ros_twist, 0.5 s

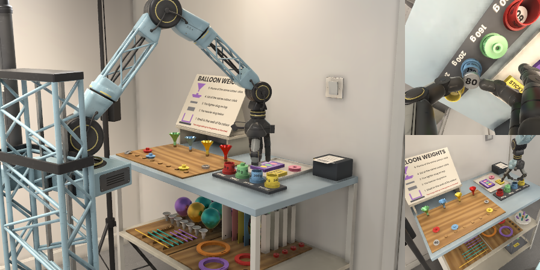R 600 -376 89, 0 0 -100, 93 36 0, 27, tips 0 -28 159, 30 98 175, 0 22 161, -30 95 176. Camera -1036 -1296 584, 79 57 -20, 58 -81 -1

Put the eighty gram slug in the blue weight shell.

twist: {linear: {x: 0.000, y: -0.004, z: -0.049}, angular: {x: -0.01, y: -0.01, z: 0.00}}
gripper: {position: 0.012}
thumb: {thumb_x: 0.000, thumb_y: 0.000, thumb_z: 0.000}
index: {index_x: 0.000, index_y: 0.000, index_z: 0.000}
middle: {middle_x: 0.000, middle_y: 0.000, middle_z: 0.000}
ring: {ring_x: 0.000, ring_y: 0.000, ring_z: 0.000}
